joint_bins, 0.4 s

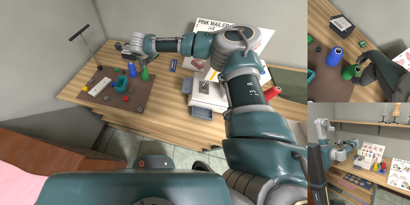R joints 97 12 -105 81 60 -73 88, 644 58 109, 0 0 -100, 98 -18 0, 50, tips 16 13 125, 24 78 126, 7 78 125, -10 40 66, -21 39 60. Torso joints 635. Base. Head 0 59. Camera 122 -2 541, 51 0 -86, 0 -100 0

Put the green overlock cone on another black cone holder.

123 127 126 127 123 131 131 95 128 132 128 128 122 128 128 123 128 128 128 128 128 128 128 128 128 128 128 128 128
